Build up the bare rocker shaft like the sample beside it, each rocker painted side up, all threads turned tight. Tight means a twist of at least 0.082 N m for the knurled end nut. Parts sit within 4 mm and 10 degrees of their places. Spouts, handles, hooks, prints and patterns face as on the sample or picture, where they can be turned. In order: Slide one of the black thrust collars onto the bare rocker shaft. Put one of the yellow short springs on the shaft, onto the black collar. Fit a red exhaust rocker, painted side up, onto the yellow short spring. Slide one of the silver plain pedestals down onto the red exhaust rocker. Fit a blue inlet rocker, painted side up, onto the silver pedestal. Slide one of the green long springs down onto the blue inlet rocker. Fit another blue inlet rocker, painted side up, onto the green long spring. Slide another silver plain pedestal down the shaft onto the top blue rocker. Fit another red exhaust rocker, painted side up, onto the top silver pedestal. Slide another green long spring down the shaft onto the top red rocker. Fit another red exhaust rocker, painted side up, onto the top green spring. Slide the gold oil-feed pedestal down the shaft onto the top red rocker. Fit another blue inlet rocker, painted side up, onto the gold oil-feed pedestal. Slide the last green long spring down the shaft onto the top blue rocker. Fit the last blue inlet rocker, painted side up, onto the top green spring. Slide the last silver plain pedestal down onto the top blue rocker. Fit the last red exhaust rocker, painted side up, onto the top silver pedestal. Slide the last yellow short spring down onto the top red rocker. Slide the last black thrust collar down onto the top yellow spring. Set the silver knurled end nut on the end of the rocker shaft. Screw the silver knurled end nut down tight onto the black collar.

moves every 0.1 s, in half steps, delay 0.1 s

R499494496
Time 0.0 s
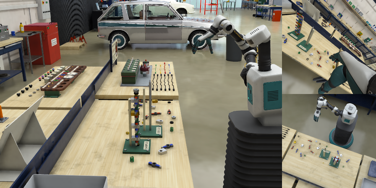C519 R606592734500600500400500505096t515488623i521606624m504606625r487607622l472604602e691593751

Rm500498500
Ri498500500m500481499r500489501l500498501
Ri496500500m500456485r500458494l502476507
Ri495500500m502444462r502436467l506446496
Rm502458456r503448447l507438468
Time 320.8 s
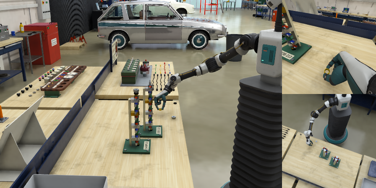C519 R536695742500587450400500500009t516528624i516559626m507544568r490541561l479540555e631619759

hold
hold
hold
hold
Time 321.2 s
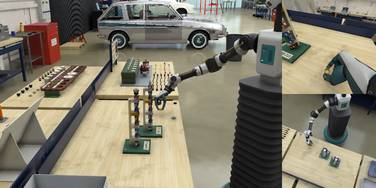C519 R536696743500586450400501500009t516528624i516559626m507544568r490541561l479540555e633619759

hold
hold
hold
hold
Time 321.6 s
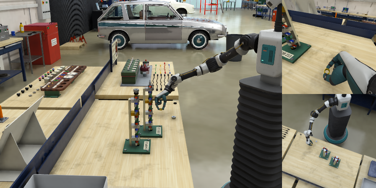C519 R536696743500587450400500500009t516528624i516559626m507544568r490541561l479540555e633619759

hold
hold
R503490492500502500500
R500482487501504502500
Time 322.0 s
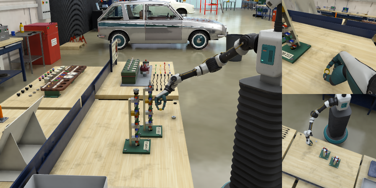C519 R536696743500587450400500500009t516528624i516559626m507544568r490541561l479540555e633619759

R500466478501510502500
R498454468500514500500
R498442454500518500500
R495436449500520500500
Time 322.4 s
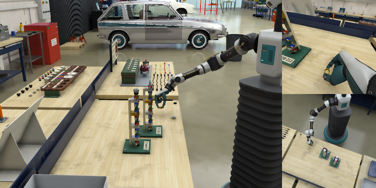C519 R536690739497587450400500507009t516528624i516559626m507544568r490541561l479540555e636617763

R494428443500522500500
R494420438498524501500
R494414434498526501500
R494408427498530501500
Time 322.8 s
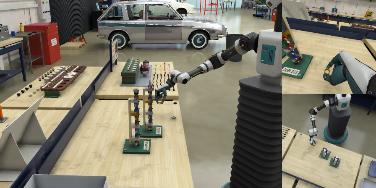C519 R534676728489587452402500521009t516528624i516559626m507544568r490541561l479540555e639615767

R489402423500532500500
R489398418500532500500
R490398420500532500500t501506499
R490398420500532500500l500500499
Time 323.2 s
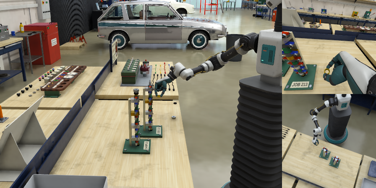C519 R532658714479587455409500541009t516528624i516559626m507544568r490541561l479540555e638617764

R488402421500532500500i500495499r500500499
R487400419500532500500
R487404419500530500500
R487410424499528498500
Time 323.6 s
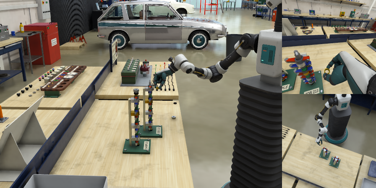C519 R529639699470586460420500560008t517529624i515560626m507544568r490541560l478540554e630632742

R488420430501526497500
R488430439502522499500
R488440448502520499500t500504499
R489452459500516500500
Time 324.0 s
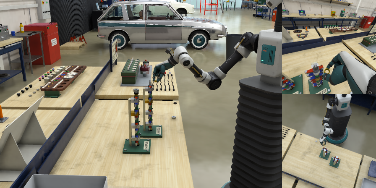C519 R526624686464587465431500572008t517529624i515560626m507544568r490541560l478540554e620635710

R492462466500512500500
R496474478501508502500
R497482486
hold
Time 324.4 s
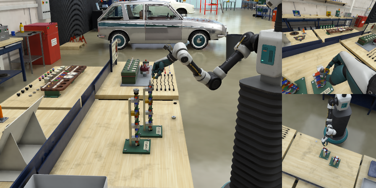C519 R524618681462587468436500577008t517528625i516560626m507544568r490541560l478540554e616631696

R503494496500502500500
hold
hold
hold
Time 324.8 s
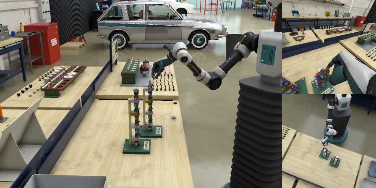C519 R524618680461587469437500578008t517528625i516560626m507544568r490541560l478540554e615630694

hold
Rt499504499i501495498r500500501l501500501
R503498501
R504498503
hold
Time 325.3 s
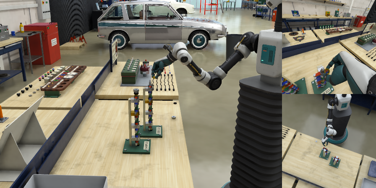C519 R524618680461587469437500578009t516528625i516559625m507544568r490541561l479540555e615630694

R504496500
hold
hold
R494496496
R482496495
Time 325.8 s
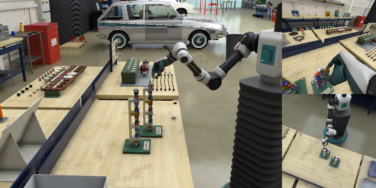C519 R524618680461587469437500578009t516528625i516559625m507544568r490541561l479540555e615630694

R472496493
R472498493
R479500494
R489504496
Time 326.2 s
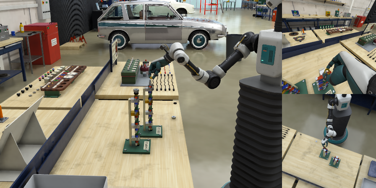C519 R518618679461587469437500578009t516528625i516559625m507544568r490541561l479540555e613628693

R496510497
R502516499
R504518498
R504516498
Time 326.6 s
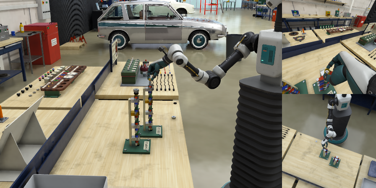C519 R517621679461587469437500578009t516528625i516559625m507544568r490541561l479540555e613628693

R504518498
R504522498t501505499i500496499
R504522498
R504520500
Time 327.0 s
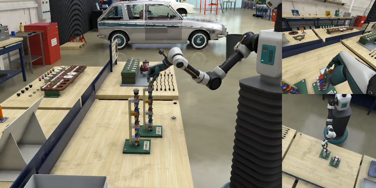C519 R517625679461587469437500578009t516528624i516560626m507544568r490541561l479540555e615630694

R504510500
hold
hold
Rt500503499i500496499
Rt500501500i500499500
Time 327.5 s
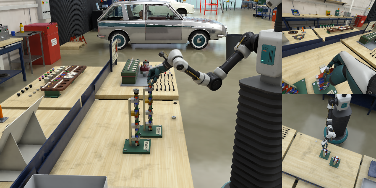C519 R517628679461587469437500578008t516528624i516560626m507544568r490541561l479540555e616631694

Rt500499500i500501500
Rt500497500i500503500
Rt500495500i499505500
R502496499t500484500i500519499m500500502r500500502l500500502
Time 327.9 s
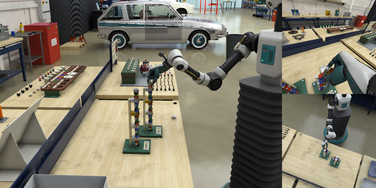C519 R517628679461587469437500578011t516526624i516562626m507544568r490541561l479540555e616631694

Rt499489500i499517499m500499503r500499503l500499503
Ri500512500m500499504
Ri500503500m500500504r500499503l500499502
Rm500501504r500500502l500500502
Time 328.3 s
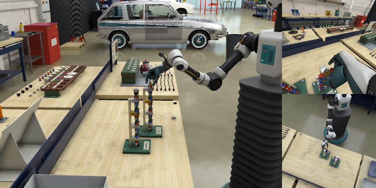C519 R517628679461587469437500578031t515515624i515579626m507543571r490540564l478539558e616631694

R504494500r500500502
R509490505
R518486509
R530484521
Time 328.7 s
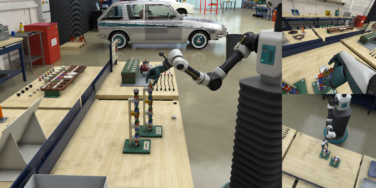C519 R518627680461587469437500578032t515514624i515579625m507544574r490540566l478539559e616631695

R540486532
R540498541500502500500
R533512544500504500500
R524522540500504500500
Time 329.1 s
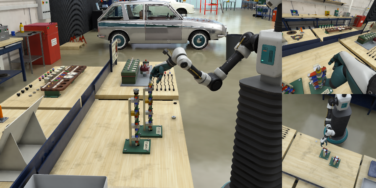C519 R524626686461587469438500578032t515514624i515579625m507544574r490540566l478539560e619634701

R515518531500504500500
R510510515
hold
hold
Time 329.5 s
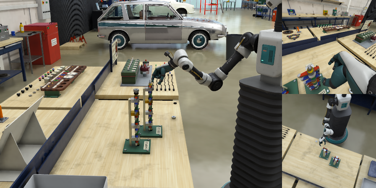C519 R527630691460587470440500580032t515514624i515579625m507544574r490540566l478539560e622636709

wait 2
R502496499i500502500
Rt500494501i500508501
Rt500484501i500518501
Rt500477499i500522499
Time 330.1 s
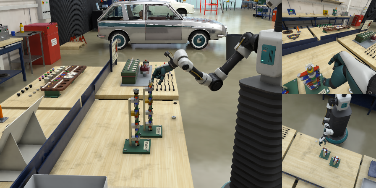C519 R526630691460587470440500580034t515513625i515581626m507544574r490540566l478539560e622636709

Rt500480498i500518497
hold
hold
hold
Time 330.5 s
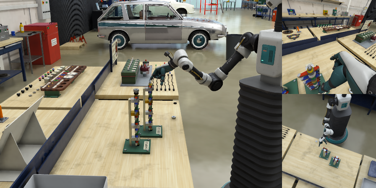C519 R526630691460587470440500580070t515489624i515605624m507544574r490540566l478539560e622636709

Rt500499500
R504500503t500514501i500489502
R507504510500502500500t500513501
R513514523500504500500t500514501i500487501
R519524540500506500500i500489493
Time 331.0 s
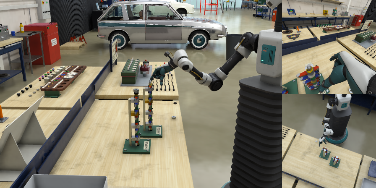C519 R527631692460587470440500580058t515497625i515597626m507544574r490540566l478539560e622637710

R526538558500508500500t500502497i500490489
R532550575500510500500t500505494i501490484
R535560585500512500500t501510486i500497492
R538564593500514500500t500510486i500497495
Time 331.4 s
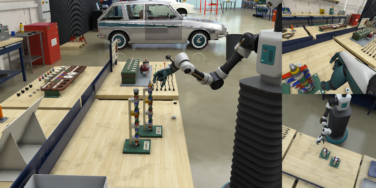C519 R531638702459587472444500583043t515505623i515582615m507544574r490540566l478539560e628638724

R538564593500514500500t500505498i500497499m500500499r500500499l501500499
R540564592500512500500t499497501i500498497m499500500r500500501l501500500
R538566593500512500500t500499498i500501500r500500501
R539566594500514500500t500503496i500499500m500500499r500500499l500500499
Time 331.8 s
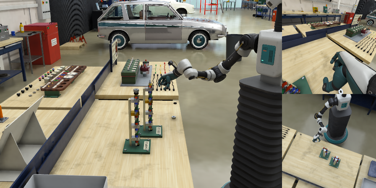C519 R538651721456587476452500588032t516514615i516578610m506544574r490540566l479539559e638632750

R539566594500514500500t500502495i500500499m501500500r500501500l500500501
R539566594500514500500t499500501i500498499r500500499l500499500
R537564595500514500500t499501501i500498499m500500498r500500498l500500498
R539564594500514500500t500499500i500500499m499500500r500500501l501500500
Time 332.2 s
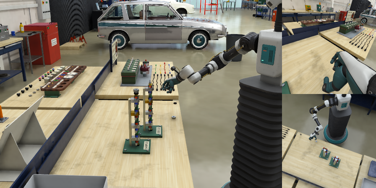C519 R545664739454586480459500591031t516515610i516578609m507544574r490540566l479539560e645614770

R540564596502514499500t500502499i500498500m500500499r500500499l500501499
R540564596502514499500t501502497i500499499m500500497r500501498l500501498
R540560596500512500500t501500497i500502500m500500501r500500501l500500501
R541560598500512500500
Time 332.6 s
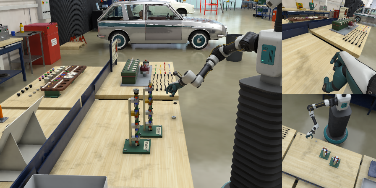C519 R552677758452586484468500595029t515516610i516576608m506544572r490540564l479540558e646601777

R543556597500512500500r500500502l500500502
R543556597499514498500l500500501
R543552597500512500500
R542552595502512499500
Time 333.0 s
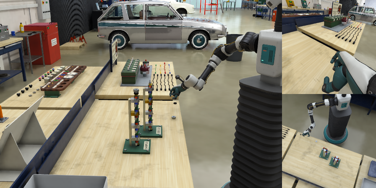C519 R560689778451586488476500597031t516515607i516579608m506544574r490540566l478539560e652601779

R540548587502512499500
R535542576500510500500
R529534564500508500500
R523526551500506500500
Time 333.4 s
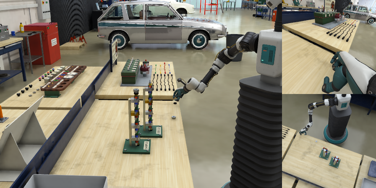C519 R568700795451587491483500599031t516515607i516579608m506544574r490540566l479539560e659608778

R517518539502506499500
R511510523
R505504511
R504500503
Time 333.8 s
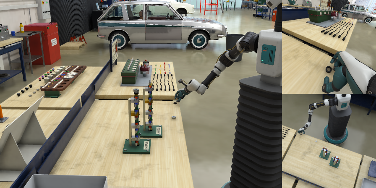C519 R571704804451587493486500599031t516515607i516579608m506544574r490540566l479539560e661613776

hold
hold
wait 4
R496494497
hold
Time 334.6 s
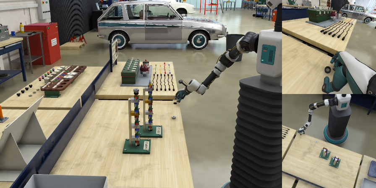C519 R572705805451587493487500599031t516515607i516579608m506544574r490540566l479539560e661613775

hold
hold
R495506503500502500500t500503499i500495500
R491518509t500505499
R488530512
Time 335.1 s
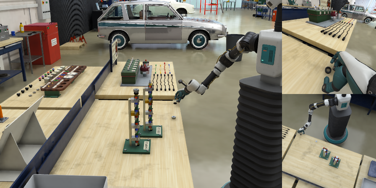C519 R571705805451587494487500599030t516516607i516578608m506544574r490540566l479539560e661614775

R491534509t501505500i501495500
R495528504i501495500
R498518501i501495500
Rt500502500i500495500
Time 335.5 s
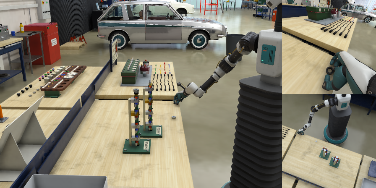C519 R569712807451587493487500599021t517521607i517571608m506544574r490540566l479539560e659623768

Ri501495500
Rt500503500i501495500
R501498497t500504500i501495500
R501498497t500505500i500495500
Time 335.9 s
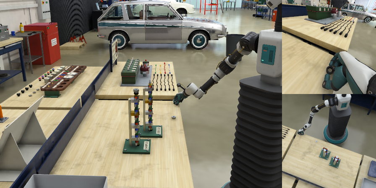C519 R569713807451587494487500599016t518523607i518565608m506544574r490540566l479539560e658625766

Ri500495500
Rt499501499i500498499l500500499
Rt499501499m500500497r500500498l500500498
Rr500500497l501500497
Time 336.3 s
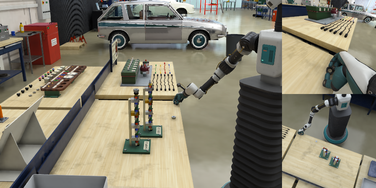C519 R569713808451587494487500599013t518526607i518563608m506544574r490541566l478539559e658625767

R501492497m500500497
R501484497m500500497r500500497l501501498
R499466498
R498448496501500502500
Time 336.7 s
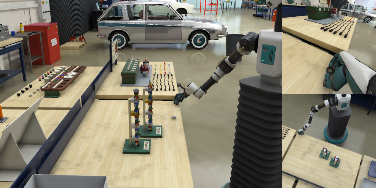C519 R569712807451587494487500599012t517526606i518563608m506544570r490540562l479540556e659624767

R494434487
R488430470
R478430446500498500500
R468436425499496498500m500500499r500501499l500500499
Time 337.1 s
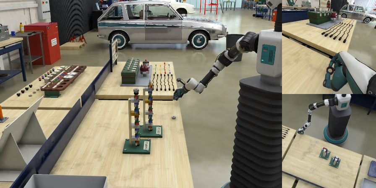C519 R567700804450586494487500599012t517526606i518563608m506544569r490540562l479540556e658612776

R463440409499494498500
R458442400500494500500
R459446398500494500500
R458446396500494500500
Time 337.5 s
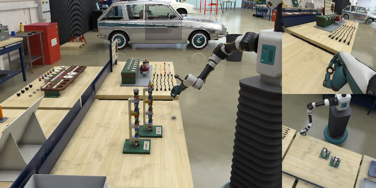C519 R560689787450586492484500599012t517526606i518563608m506544568r490541561l479540555e651599780

R459444398500494500500
R462442399500492500500
R463440400500492500500
R464438399500492500500
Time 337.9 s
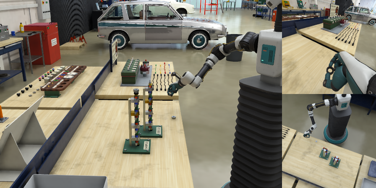C519 R552679768451586490480500598012t517526606i518563608m506544568r490541561l479540555e646600778

R466436399500492500500
R467438400500492500500
R467438400500492500500
R467438400500492500500
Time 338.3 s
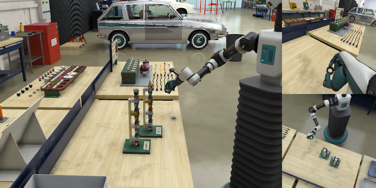C519 R546667749452587487475500597012t517526606i518563608m506544568r490541561l479540555e645612771

R467436400500490500500
R467434400501490502500
R466434399501492502500
R469434399500492500500
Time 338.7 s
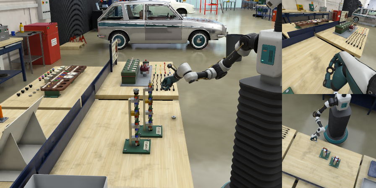C519 R539656730452587485469500595012t517526606i518563608m506544568r490541561l479540555e641630754

R469434399500492500500
R470434401501492502500
R470434401501492502500
R470432401500490500500
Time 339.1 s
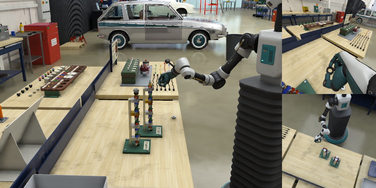C519 R533644711453587482464500593012t517526606i518563608m506544568r490541561l479540555e632639728

R471432403500490500500
R472434405500492500500
R473440413499492503500
R478446422499494503500
